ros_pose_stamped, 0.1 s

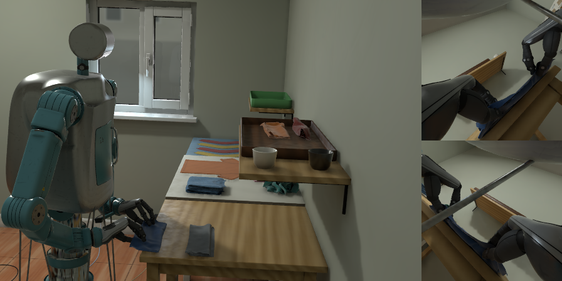R 272 -72 26, 75 35 -56, 51 23 83, 0, tips 14 36 126, 18 49 125, 5 50 127. L 276 77 25, 75 -34 -56, -51 23 -83, 0, tips 15 -34 126, 23 -47 125, 4 -48 126. Base. Camera 585 -1683 710, -5 98 -21, 100 6 4
right_pose: {position: {x: 0.2721, y: -0.0722, z: 0.0259}, orientation: {x: 0.479, y: 0.743, z: 0.395, w: 0.250}}
right_gripper: {position: 0.0000}
right_thumb: {thumb_x: 0.0139, thumb_y: 0.0363, thumb_z: 0.1256}
right_index: {index_x: 0.0180, index_y: 0.0495, index_z: 0.1252}
right_middle: {middle_x: 0.0047, middle_y: 0.0501, middle_z: 0.1270}
left_pose: {position: {x: 0.2755, y: 0.0773, z: 0.0250}, orientation: {x: -0.478, y: 0.743, z: -0.393, w: 0.255}}
left_gripper: {position: 0.0000}
left_thumb: {thumb_x: 0.0152, thumb_y: -0.0341, thumb_z: 0.1256}
left_index: {index_x: 0.0230, index_y: -0.0469, index_z: 0.1246}
left_middle: {middle_x: 0.0036, middle_y: -0.0476, middle_z: 0.1258}
base: {forward: 0.0000, left: 0.0000, turn_left: 0.000}

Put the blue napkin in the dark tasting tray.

right_pose: {position: {x: 0.2769, y: -0.0723, z: 0.0378}, orientation: {x: 0.481, y: 0.744, z: 0.389, w: 0.251}}
right_thumb: {thumb_x: 0.0171, thumb_y: 0.0608, thumb_z: 0.1164}
right_index: {index_x: 0.0193, index_y: 0.0351, index_z: 0.1192}
right_middle: {middle_x: 0.0049, middle_y: 0.0408, middle_z: 0.1220}
left_pose: {position: {x: 0.2800, y: 0.0780, z: 0.0378}, orientation: {x: -0.479, y: 0.744, z: -0.392, w: 0.250}}
left_thumb: {thumb_x: 0.0172, thumb_y: -0.0594, thumb_z: 0.1165}
left_index: {index_x: 0.0192, index_y: -0.0350, index_z: 0.1190}
left_middle: {middle_x: 0.0049, middle_y: -0.0403, middle_z: 0.1215}
